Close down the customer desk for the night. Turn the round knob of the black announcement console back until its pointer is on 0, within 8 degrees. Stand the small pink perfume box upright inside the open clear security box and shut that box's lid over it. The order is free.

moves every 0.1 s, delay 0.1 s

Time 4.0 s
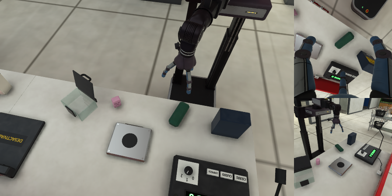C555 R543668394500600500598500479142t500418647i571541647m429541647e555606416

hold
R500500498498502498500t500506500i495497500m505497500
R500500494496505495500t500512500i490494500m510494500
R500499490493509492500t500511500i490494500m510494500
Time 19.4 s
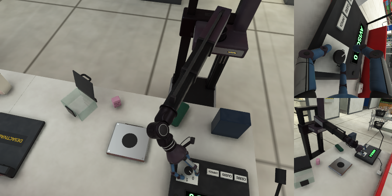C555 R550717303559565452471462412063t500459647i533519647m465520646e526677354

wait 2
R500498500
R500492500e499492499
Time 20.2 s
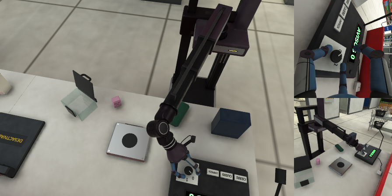C555 R550712303559565452471461413062t500461647i533519646m466520646e526673354

R500467500e499468499
R500475500e500473498
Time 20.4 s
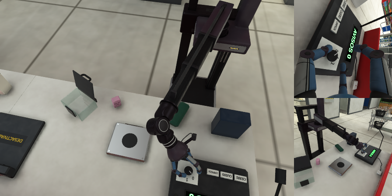C555 R550706303559564451471461413062t500461647i533519646m466520646e526668355

Re500483498
hold
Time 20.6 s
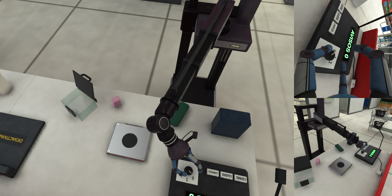C555 R550702303559565452471461412062t500461647i534519646m466520646e526663355

hold
hold
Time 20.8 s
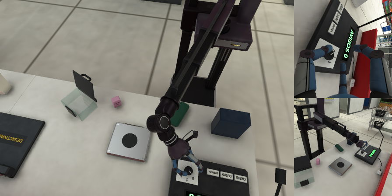C555 R550702303559565452471462412062t500461647i534519646m466520646e526662354

R491499510499503501500
R482499521498506502500
R470499535496511504500
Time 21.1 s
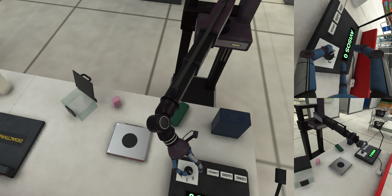C555 R550702303559565452471461413062t500461647i534519646m466520646e526662355

R462498545494515506500
R456498552493518507500
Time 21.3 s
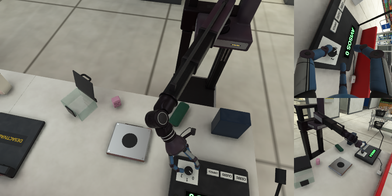C555 R546701307556565448467460415062t500461647i533519646m466520646e524662361

R453498556493519508500
R451498558493520509500
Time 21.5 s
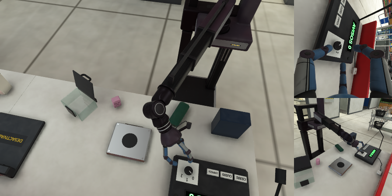C555 R540701314549565441461455419062t500461647i533519646m466520646e523662372

R450498558494520509500
R450498557495520510500
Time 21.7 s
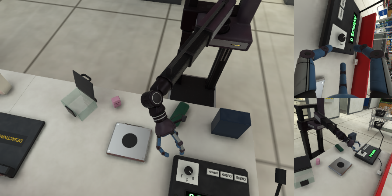C555 R532701323540564434455451425062t500461647i533519646m466520646e522661384

R450498557496520510500
R450499557497520510500
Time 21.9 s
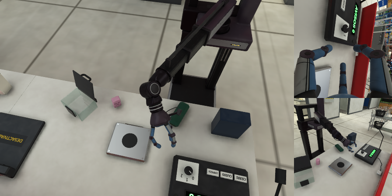C555 R524701331529563429450446432062t500461647i533519646m466520646e521661395

R451499557498520510500
R451500557500520510500
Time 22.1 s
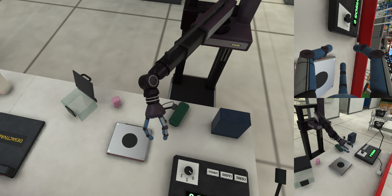C555 R516700339519563425447442438062t500461647i533519646m466520646e520661405

R451502557501520510500
R451503557503520510500
